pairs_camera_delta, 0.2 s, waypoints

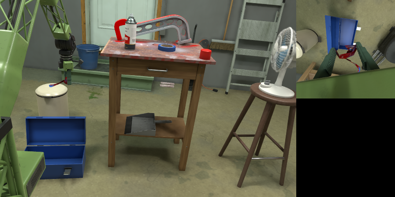R -482 -100 1412, -8 90 43, 49 42 -77, 58. Base. Camera 1203, 8 -90 -43

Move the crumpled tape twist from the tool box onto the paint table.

position x=+15 y=-49 z=-16 rotation rx=+0.1 ry=-0.9 rz=-0.4 grip=-10
